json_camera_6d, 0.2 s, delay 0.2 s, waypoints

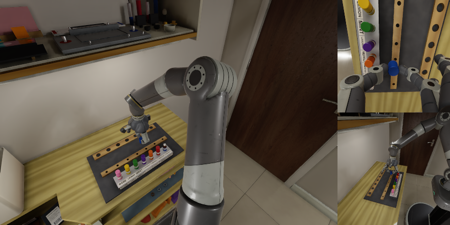R -158 148 879, -5 73 69, -61 -56 56, 18, tips 0 -23 176, 30 95 176, 0 19 178, -30 97 175. Base. Camera 841, 0 -76 -65
{"arm": {"position": [-0.158, 0.148, 0.879], "rotation": [-0.790, 0.394, -0.470, -0.612, -0.564, 0.555], "gripper": 0.018, "thumb": [0.000, -0.023, 0.176], "index": [0.030, 0.095, 0.176], "middle": [0.000, 0.019, 0.178], "ring": [-0.030, 0.097, 0.175]}, "base": [0.000, 0.000, 0.000]}

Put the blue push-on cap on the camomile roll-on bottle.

{"arm": {"position": [-0.047, 0.144, 0.895], "rotation": [-0.789, 0.396, -0.470, -0.614, -0.548, 0.568], "gripper": 0.003, "thumb": [0.000, -0.014, 0.173], "index": [0.030, 0.095, 0.176], "middle": [0.000, 0.004, 0.173], "ring": [-0.030, 0.095, 0.176]}, "base": [0.001, 0.000, -0.001]}
